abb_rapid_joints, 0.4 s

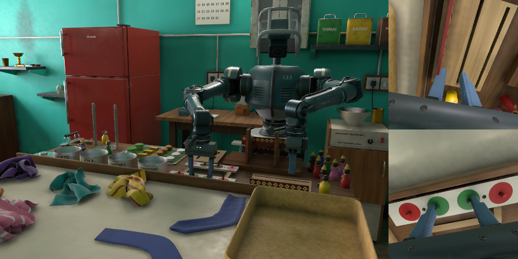R joints 83 21 -92 50 -92 82 -150, 615 -196 40, 0 0 -100, -1 -100 0, 65. L joints 95 18 -106 60 101 -80 -50, 588 129 88, 0 0 -100, -100 1 0, 26. Torso joints 327. Base. Camera 1738 170 475, -92 -32 -22, -33 94 1
T_ROB_R: MoveAbsJ [83.4,21.1,-92.3,49.9,-92.0,82.4,-150.5], vmax, fine, tool0;
T_ROB_R: g_MoveTo 64.7;
T_ROB_L: MoveAbsJ [95.0,18.2,-105.8,60.5,101.3,-79.8,-49.7], vmax, fine, tool0;
T_ROB_L: g_MoveTo 26.1;
Set_torso [327.4];
Set_base [0.0,0.0,0.0];

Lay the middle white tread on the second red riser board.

T_ROB_R: MoveAbsJ [88.0,23.7,-91.2,56.8,-90.7,87.3,-146.3], vmax, fine, tool0;
T_ROB_R: g_MoveTo 55.3;
T_ROB_L: MoveAbsJ [95.1,18.3,-105.8,60.6,101.3,-79.8,-49.6], vmax, fine, tool0;
Set_base [-0.1,-0.2,0.0];
